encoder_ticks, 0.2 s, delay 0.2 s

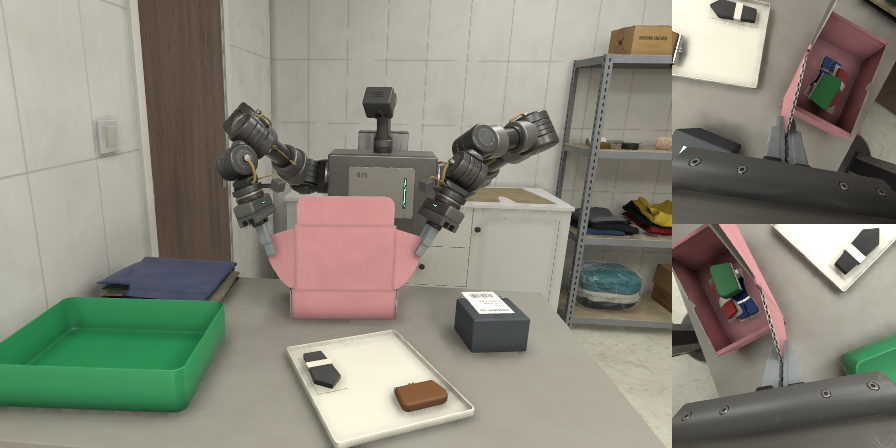R joints 124 21 -134 62 -55 56 -121, 664 -242 168, 5 37 -93, 99 -14 0, 2. L joints 122 24 -115 88 -45 29 -80, 621 94 168, 20 -47 -86, -92 -38 0, 2. Torso joints 606. Base. Camera 1676 5 504, -96 -9 -26, -10 99 2
3456,2286,524,2749,1428,2687,673,2,3440,2323,738,3054,1533,2375,1138,2,606,0,0,2048

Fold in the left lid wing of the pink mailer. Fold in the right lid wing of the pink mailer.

3460,2332,601,2832,1400,2581,792,0,3452,2322,733,3083,1531,2330,1227,0,605,0,0,2048
